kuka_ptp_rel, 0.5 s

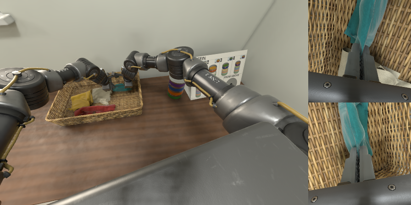R joints 83 2 -102 56 -49 -15 56, 727 -11 93, 49 20 -85, 87 -13 47, 3. L joints 88 6 -116 54 -42 0 43, 748 83 82, 44 -19 -88, -87 14 -47, 3. Torso joints 759. Base. Camera 120 -23 645, 56 -19 -81, -32 -95 0

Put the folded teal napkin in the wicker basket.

R: PTP_REL {A1 -1.63, A2 -0.94, A3 1.53, A4 -3.06, A5 -3.33, A6 5.42, A7 0.20}
R: GRIP(3.9)
L: PTP_REL {A1 -1.19, A2 -2.02, A3 -0.29, A4 -3.85, A5 -5.09, A6 5.77, A7 -0.05}
L: GRIP(2.2)
